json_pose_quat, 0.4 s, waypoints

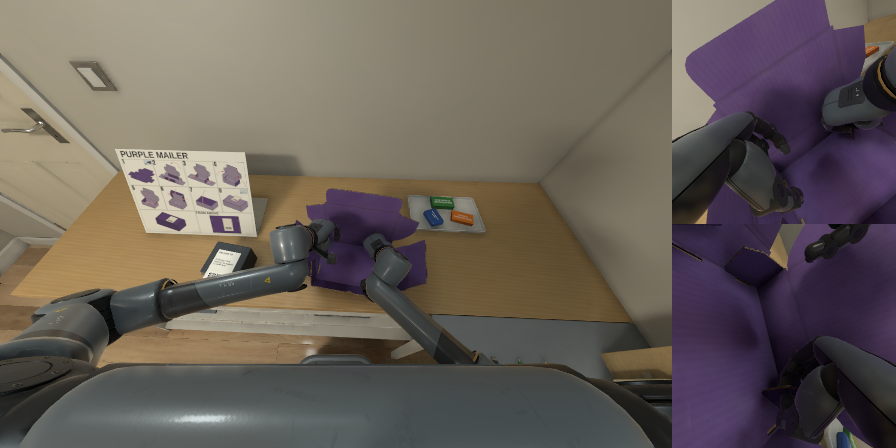R 477 -139 29, 21 -32 -93, 90 43 5, 0, tips 14 36 107, 24 50 108, 6 46 61, -14 43 56. L 451 17 126, 1 -17 -99, -95 31 -6, 28, tips 17 -16 124, 26 -77 125, 6 -44 75, -13 -41 66. Base. Head 0 55. Camera 119 -1 711, 58 0 -82, 0 -100 0
{"right": {"position": [0.477, -0.139, 0.029], "rotation": [0.176, 0.526, 0.828, -0.080], "gripper": 0.000, "thumb": [0.014, 0.036, 0.107], "index": [0.024, 0.050, 0.108], "middle": [0.006, 0.046, 0.061], "ring": [-0.014, 0.043, 0.056]}, "left": {"position": [0.451, 0.017, 0.126], "rotation": [0.046, 0.581, -0.809, 0.071], "gripper": 0.028, "thumb": [0.017, -0.016, 0.124], "index": [0.026, -0.077, 0.125], "middle": [0.006, -0.044, 0.075], "ring": [-0.013, -0.041, 0.066]}, "base": [0.000, 0.000, 0.000], "head": [0.001, 0.959]}

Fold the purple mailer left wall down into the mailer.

{"right": {"position": [0.475, -0.142, 0.010], "rotation": [0.168, 0.525, 0.830, -0.086], "gripper": 0.001, "thumb": [0.019, 0.051, 0.100], "index": [0.023, 0.038, 0.100], "middle": [0.006, 0.046, 0.064], "ring": [-0.013, 0.043, 0.056]}, "left": {"position": [0.437, 0.100, 0.167], "rotation": [0.151, 0.545, -0.786, 0.251], "index": [0.027, -0.077, 0.125]}}
